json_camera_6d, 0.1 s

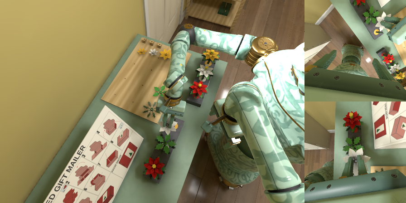R 66 98 826, -9 82 56, -97 -21 14, 14. L 226 92 645, 4 45 89, -24 -86 45, 110. Base. Camera 1696, -4 -45 -89
{"right": {"position": [0.066, 0.098, 0.826], "rotation": [-0.238, 0.532, -0.813, -0.967, -0.211, 0.145], "gripper": 0.014}, "left": {"position": [0.226, 0.092, 0.645], "rotation": [-0.970, 0.230, -0.074, -0.238, -0.862, 0.447], "gripper": 0.110}, "base": [0.000, 0.000, 0.000]}

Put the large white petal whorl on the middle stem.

{"right": {"position": [0.067, 0.102, 0.824], "rotation": [-0.237, 0.529, -0.814, -0.967, -0.211, 0.145], "gripper": 0.010}, "left": {"position": [0.226, 0.091, 0.645], "rotation": [-0.970, 0.229, -0.074, -0.238, -0.862, 0.447], "gripper": 0.110}, "base": [0.000, 0.000, 0.000]}
